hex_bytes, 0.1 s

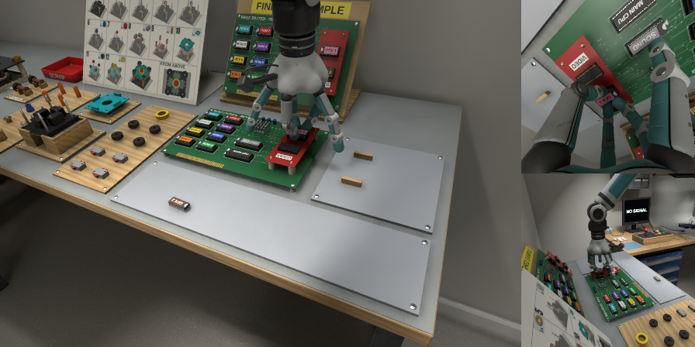R 45 357 558, 1 100 0, 46 0 89, 15, tips 0 -17 146, 90 -29 145, 9 12 146, -9 12 146, -89 -29 145. Camera 406, -5 64 77, 100 7 0

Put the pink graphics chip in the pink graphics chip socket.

800800800800800800DE480080080080080080080E8027FF800800800800800800
